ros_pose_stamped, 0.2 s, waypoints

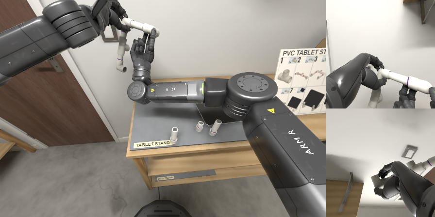R 637 45 324, 34 -31 89, 90 38 -21, 35, tips 14 22 124, 23 71 125, 6 73 126, -10 43 56, -22 42 51. L 680 142 349, 76 -41 -51, -64 -33 -69, 26, tips 15 -26 124, 24 -67 125, 6 -67 126, -10 -43 56, -22 -42 50. Base. Head 0 35. Camera 170 2 409, 71 0 -71, 0 -100 0
right_pose: {position: {x: 0.6372, y: 0.0448, z: 0.3237}, orientation: {x: 0.031, y: 0.237, z: -0.555, w: 0.797}}
right_gripper: {position: 0.0350}
right_thumb: {thumb_x: 0.0140, thumb_y: 0.0218, thumb_z: 0.1241}
right_index: {index_x: 0.0227, index_y: 0.0707, index_z: 0.1250}
right_middle: {middle_x: 0.0063, middle_y: 0.0729, middle_z: 0.1256}
right_ring: {ring_x: -0.0103, ring_y: 0.0428, ring_z: 0.0557}
right_little: {little_x: -0.0222, little_y: 0.0417, little_z: 0.0510}
left_pose: {position: {x: 0.6802, y: 0.1420, z: 0.3487}, orientation: {x: -0.658, y: 0.567, z: -0.484, w: 0.109}}
left_gripper: {position: 0.0258}
left_thumb: {thumb_x: 0.0151, thumb_y: -0.0262, thumb_z: 0.1239}
left_index: {index_x: 0.0239, index_y: -0.0672, index_z: 0.1250}
left_middle: {middle_x: 0.0062, middle_y: -0.0669, middle_z: 0.1255}
left_ring: {ring_x: -0.0100, ring_y: -0.0435, ring_z: 0.0556}
left_little: {little_x: -0.0217, little_y: -0.0418, little_z: 0.0504}
base: {forward: 0.0000, left: 0.0000, turn_left: 0.000}
head: {pan: 0.000, tilt: 0.610}

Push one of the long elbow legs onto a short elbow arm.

right_pose: {position: {x: 0.6370, y: 0.0449, z: 0.3240}, orientation: {x: 0.025, y: 0.235, z: -0.557, w: 0.796}}
right_gripper: {position: 0.0415}
right_thumb: {thumb_x: 0.0135, thumb_y: 0.0185, thumb_z: 0.1244}
right_index: {index_x: 0.0225, index_y: 0.0746, index_z: 0.1251}
right_middle: {middle_x: 0.0060, middle_y: 0.0767, middle_z: 0.1260}
right_ring: {ring_x: -0.0097, ring_y: 0.0414, ring_z: 0.0568}
right_little: {little_x: -0.0217, little_y: 0.0418, little_z: 0.0512}
left_pose: {position: {x: 0.6798, y: 0.1410, z: 0.3481}, orientation: {x: -0.657, y: 0.568, z: -0.484, w: 0.105}}
left_gripper: {position: 0.0107}
left_thumb: {thumb_x: 0.0160, thumb_y: -0.0461, thumb_z: 0.1178}
left_index: {index_x: 0.0219, index_y: -0.0568, index_z: 0.1220}
left_middle: {middle_x: 0.0065, middle_y: -0.0594, middle_z: 0.1225}
left_ring: {ring_x: -0.0101, ring_y: -0.0437, ring_z: 0.0554}
left_little: {little_x: -0.0210, little_y: -0.0409, little_z: 0.0511}
head: {pan: -0.002, tilt: 0.611}
